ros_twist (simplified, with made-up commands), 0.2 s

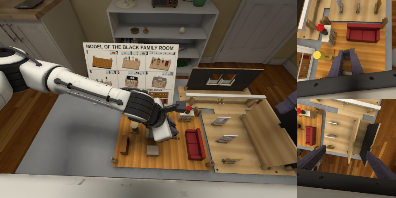R 330 -410 288, 0 0 -100, 5 -100 0, 128. L 345 -93 87, 16 -47 -86, -97 -24 -5, 20. Base. Head 2 54. Camera 143 2 563, 59 2 -81, 3 -100 0

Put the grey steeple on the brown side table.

right_twist: {linear: {x: 0.000, y: 0.000, z: 0.000}, angular: {x: 0.00, y: 0.00, z: 0.00}}
right_gripper: {position: 0.128}
left_twist: {linear: {x: -0.004, y: -0.005, z: -0.014}, angular: {x: 0.00, y: 0.00, z: 0.00}}
left_gripper: {position: 0.016}
cmd_vel: {linear: {x: 0.000, y: 0.000}, angular: {z: 0.00}}
head: {pan: 0.00, tilt: 0.00}
